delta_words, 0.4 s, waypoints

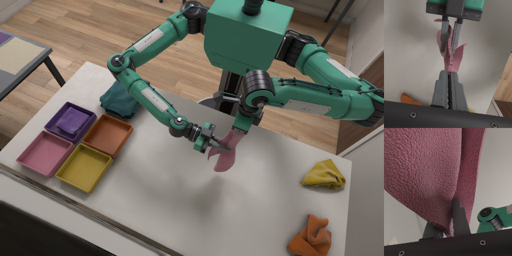R 169 788 375, 92 9 -37, 38 0 93, 13. L 180 648 372, -1 100 0, 40 0 92, 3. Base. Camera 1049, 3 86 50, 100 -4 0

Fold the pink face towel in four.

R left 10 down 30 away 5 tipleft 1 close 1 L left 1 up 1 tipaway 0 open 1 B500500500
